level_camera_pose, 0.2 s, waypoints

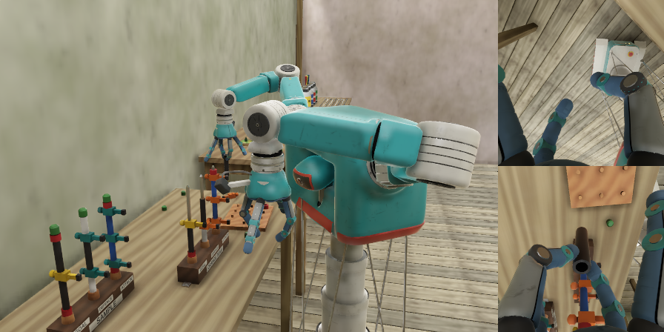R -95 437 1642, 0 100 1, 50 0 -87, 12, tips 0 -12 123, 80 0 120, 0 13 123, -81 0 120. L 28 361 790, 0 100 0, -92 0 39, 30, tips 0 22 123, 96 0 109, 0 -22 123, -96 0 108. Base. Camera 728, -1 28 96, 100 2 0
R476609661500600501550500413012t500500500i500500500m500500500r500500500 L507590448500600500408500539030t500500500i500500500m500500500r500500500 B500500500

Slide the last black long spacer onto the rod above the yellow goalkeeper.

R473600651501600500541500409000t500509495m500486493r496500497 L507590448500600500408500539031
